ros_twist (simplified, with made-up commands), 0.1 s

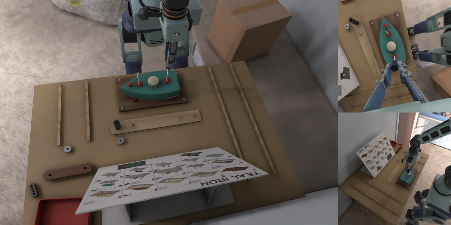R 323 -14 187, 0 1 -100, -100 1 0, 20. Base. Camera 795 -154 747, -43 16 -89, 20 98 7

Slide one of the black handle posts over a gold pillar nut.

twist: {linear: {x: -0.001, y: 0.001, z: -0.028}, angular: {x: 0.00, y: 0.00, z: 0.00}}
gripper: {position: 0.010}
cmd_vel: {linear: {x: 0.000, y: 0.000}, angular: {z: 0.00}}
